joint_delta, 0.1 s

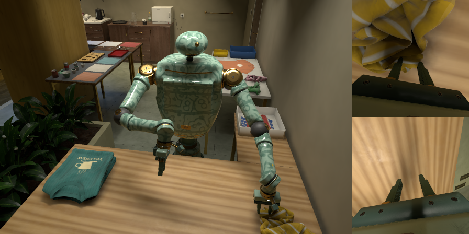R joints 66 18 -71 93 87 -119 16, 507 -66 999, 29 -5 -96, 96 1 29, 44. L joints 42 33 -32 51 70 -95 28, 508 434 815, -1 6 -100, -3 -100 -6, 39. Torso joints 414. Base. Camera 1331 146 1801, -85 -15 -51, -17 99 0

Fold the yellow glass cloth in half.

R500499500499500500499500 L499499499497498504497500 B500500500
